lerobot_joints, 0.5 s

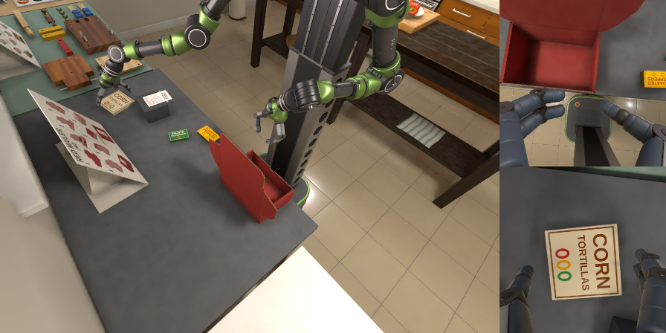R joints 36 29 50 29 -44 111, 603 -590 45, 6 -29 -96, -98 -21 0, 126, tips 0 -82 142, 12 80 143, -12 81 143. L joints -14 -41 140 36 -70 92, 293 118 177, 41 0 -91, 0 -100 0, 45, tips 0 32 130, 12 -31 131, -12 -30 131. Torso joints 770. Base. Camera 798 542 864, -44 -41 -80, -76 65 8
{"right_j1.pos": 36.0, "right_j2.pos": 28.9, "right_j3.pos": 50.0, "right_j4.pos": 28.7, "right_j5.pos": -43.5, "right_j6.pos": 110.7, "right_grip.pos": 100, "right_thumb_x.pos": 0.0, "right_thumb_y.pos": -81.6, "right_thumb_z.pos": 141.8, "right_index_x.pos": 11.5, "right_index_y.pos": 80.4, "right_index_z.pos": 143.2, "right_middle_x.pos": -11.5, "right_middle_y.pos": 80.5, "right_middle_z.pos": 142.9, "left_j1.pos": -14.1, "left_j2.pos": -41.3, "left_j3.pos": 140.1, "left_j4.pos": 35.8, "left_j5.pos": -69.8, "left_j6.pos": 91.5, "left_grip.pos": 36, "left_thumb_x.pos": 0.0, "left_thumb_y.pos": 31.6, "left_thumb_z.pos": 129.7, "left_index_x.pos": 11.5, "left_index_y.pos": -30.8, "left_index_z.pos": 130.7, "left_middle_x.pos": -11.5, "left_middle_y.pos": -30.3, "left_middle_z.pos": 130.5, "t1.pos": 770.0, "forward.pos": 0.0, "left.pos": 0.0, "turn_left.pos": 0.0}

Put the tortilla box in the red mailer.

{"right_j1.pos": 36.0, "right_j2.pos": 31.3, "right_j3.pos": 41.3, "right_j4.pos": 32.4, "right_j5.pos": -38.1, "right_j6.pos": 105.9, "right_grip.pos": 100, "right_thumb_x.pos": 0.0, "right_thumb_y.pos": -82.0, "right_thumb_z.pos": 142.1, "right_index_x.pos": 11.5, "right_index_y.pos": 80.8, "right_index_z.pos": 143.1, "right_middle_x.pos": -11.5, "right_middle_y.pos": 80.9, "right_middle_z.pos": 143.2, "left_j1.pos": -14.2, "left_j2.pos": -41.3, "left_j3.pos": 140.2, "left_j4.pos": 35.7, "left_j5.pos": -69.7, "left_j6.pos": 91.6, "left_grip.pos": 36, "left_thumb_x.pos": 0.0, "left_thumb_y.pos": 31.8, "left_thumb_z.pos": 129.8, "left_index_x.pos": 11.5, "left_index_y.pos": -30.9, "left_index_z.pos": 130.6, "left_middle_x.pos": -11.5, "left_middle_y.pos": -29.7, "left_middle_z.pos": 130.5, "t1.pos": 770.0, "forward.pos": 0.0, "left.pos": 0.1, "turn_left.pos": 0.0}
